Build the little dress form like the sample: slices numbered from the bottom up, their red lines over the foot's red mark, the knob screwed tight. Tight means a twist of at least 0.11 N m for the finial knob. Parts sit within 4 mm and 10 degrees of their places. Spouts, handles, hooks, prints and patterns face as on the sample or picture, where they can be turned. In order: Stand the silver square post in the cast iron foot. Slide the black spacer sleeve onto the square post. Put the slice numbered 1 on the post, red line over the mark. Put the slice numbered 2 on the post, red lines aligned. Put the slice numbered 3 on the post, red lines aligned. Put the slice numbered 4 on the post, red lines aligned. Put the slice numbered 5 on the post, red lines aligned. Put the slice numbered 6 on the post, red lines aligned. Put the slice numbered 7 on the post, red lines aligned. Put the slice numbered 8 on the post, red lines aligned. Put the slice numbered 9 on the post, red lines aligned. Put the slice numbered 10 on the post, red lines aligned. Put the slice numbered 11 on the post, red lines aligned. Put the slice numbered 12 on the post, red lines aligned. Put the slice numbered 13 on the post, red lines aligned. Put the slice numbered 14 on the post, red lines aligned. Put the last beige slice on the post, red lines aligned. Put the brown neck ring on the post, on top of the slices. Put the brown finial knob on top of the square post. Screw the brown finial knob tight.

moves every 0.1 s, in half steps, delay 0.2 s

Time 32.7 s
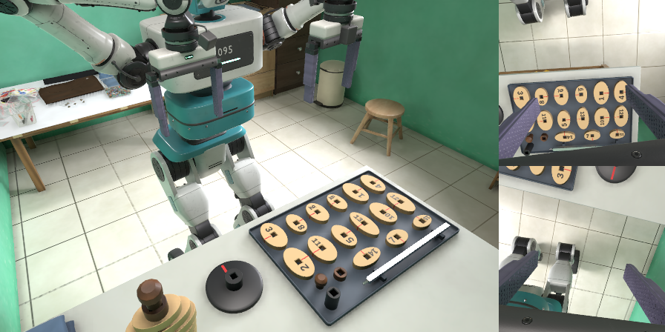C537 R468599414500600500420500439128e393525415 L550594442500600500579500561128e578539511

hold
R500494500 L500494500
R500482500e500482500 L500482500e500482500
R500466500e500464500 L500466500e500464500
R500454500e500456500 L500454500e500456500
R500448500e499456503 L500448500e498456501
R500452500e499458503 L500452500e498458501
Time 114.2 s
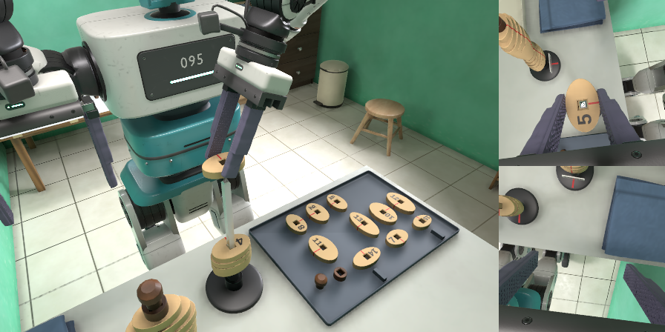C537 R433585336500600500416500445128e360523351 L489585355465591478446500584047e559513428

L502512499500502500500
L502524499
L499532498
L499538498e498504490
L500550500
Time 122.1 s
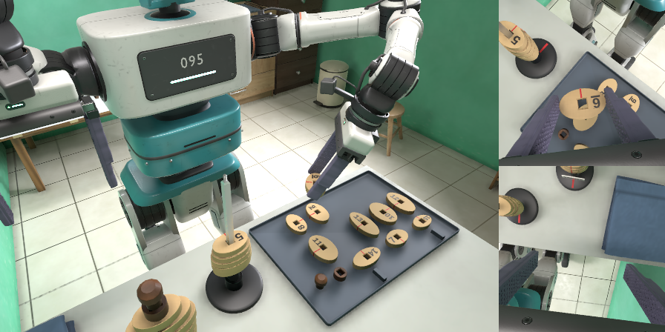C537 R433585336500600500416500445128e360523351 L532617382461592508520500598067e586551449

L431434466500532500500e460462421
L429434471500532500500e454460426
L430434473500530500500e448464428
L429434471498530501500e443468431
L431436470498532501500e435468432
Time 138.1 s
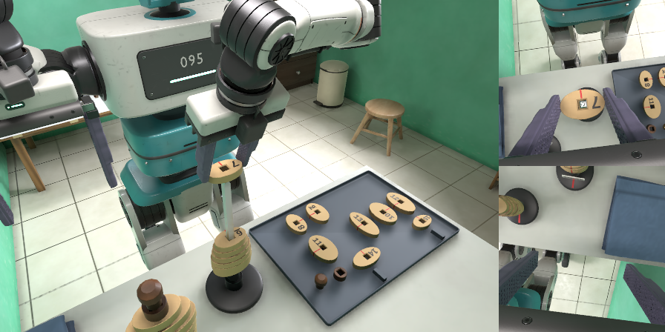C537 R433585336500600500416500445128e360523351 L490589358478591534583500555064e546539396

L500578500
L500594500
L500602500e513546499
L500598500e508540499
L500586500
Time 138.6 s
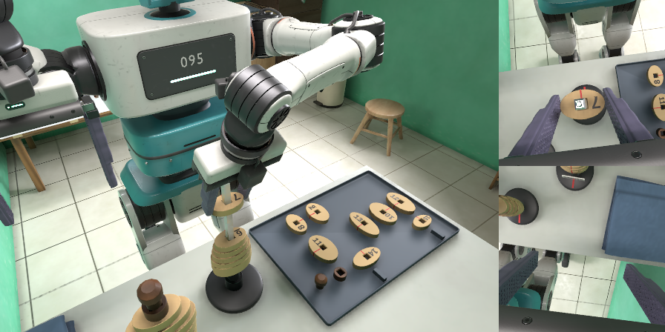C537 R433585336500600500416500445128e360523351 L489610358478591534583499555064e549549395

L499560498
L500536500498500501510
L500516500500500500509
L500504500500500500500
hold
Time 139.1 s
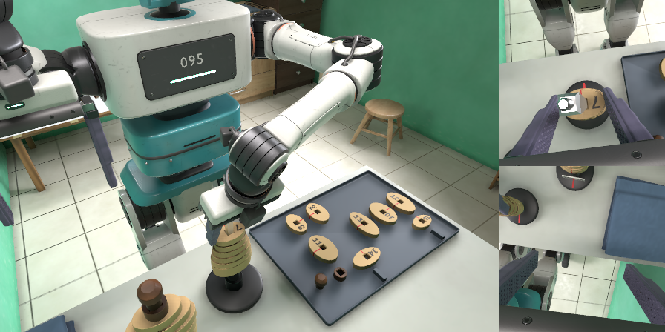C537 R433585336500600500416500445128e360523351 L489628358478591534583500555064e550558394

hold
hold
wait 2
L508492488
L518484475
L534474462
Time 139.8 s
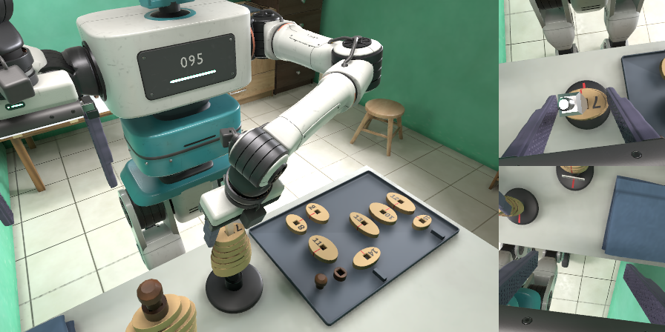C537 R433585336500600500416500445128e360523351 L489628358478591534583500555073e550559394

L551474457
L571498477
L583526506500500500480
L584544530
L576550546500502500500
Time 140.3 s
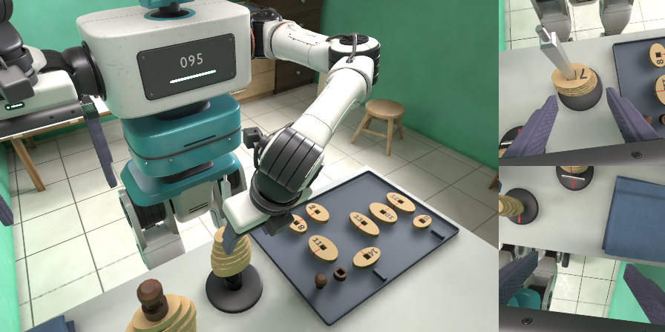C537 R433585336500600500416500445128e360523351 L501623349477591534583500555073e549558394

L559550562e566514555
L543550575e565512557
L532548582e558512560
L526548587
L522546588
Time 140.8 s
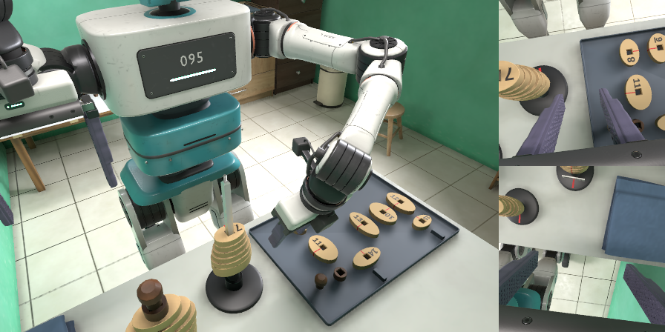C537 R433585336500600500416500445128e360523350 L520637364477591534584501554053e567562408

L522546588
L522546588
L521546587
L518548575
L517550560
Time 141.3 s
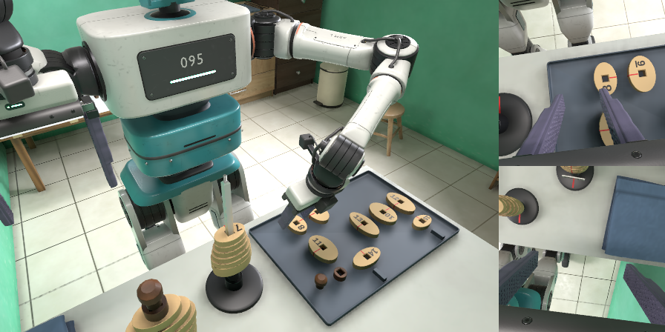C537 R433585336500600500416500445128e360523351 L526651391478591534584500554053e581568430

L511544537
L504534516
L501518502499502498500
hold
hold
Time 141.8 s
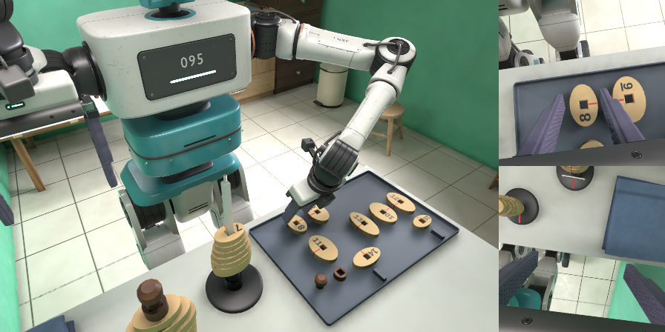C537 R433585336500600500416500445128e360523351 L529662402478591534584500554053e583573437

hold
L502512499e497500493
L501524497
L501526497
L500524500
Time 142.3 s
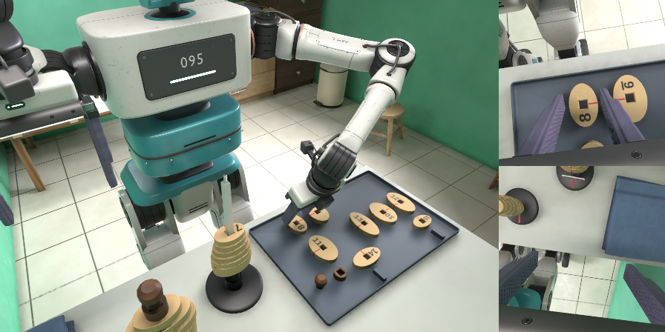C537 R433585336500600500416500445128e360523351 L529664402478591534584500554053e583573436

L501516502
hold
L500500500
L500500500500500500460
L500500500500500500460
